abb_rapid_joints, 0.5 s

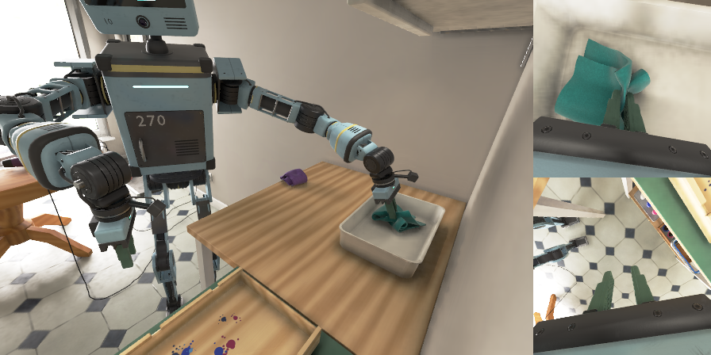R joints 99 13 -98 60 93 -82 -42, 566 -93 116, -9 1 -100, 100 -2 -9, 28. L joints 74 59 -70 42 67 -55 18, 523 715 53, 24 34 -91, 50 -85 -19, 8. Torso joints 484. Base. Camera 1065 55 510, -86 30 -41, 32 95 2
T_ROB_R: MoveAbsJ [99.1,13.0,-98.2,60.4,93.3,-81.8,-41.5], vmax, fine, tool0;
T_ROB_R: g_MoveTo 28.1;
T_ROB_L: MoveAbsJ [74.2,58.8,-70.0,42.5,66.6,-54.8,17.9], vmax, fine, tool0;
T_ROB_L: g_MoveTo 7.6;
Set_torso [483.8];
Set_base [0.0,0.0,0.0];

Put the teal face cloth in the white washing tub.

T_ROB_R: MoveAbsJ [99.1,13.0,-98.2,60.4,93.3,-81.8,-41.4], vmax, fine, tool0;
T_ROB_L: MoveAbsJ [74.4,53.4,-71.3,39.7,62.2,-54.8,22.6], vmax, fine, tool0;
T_ROB_L: g_MoveTo 20.7;
Set_base [0.0,-0.2,0.0];
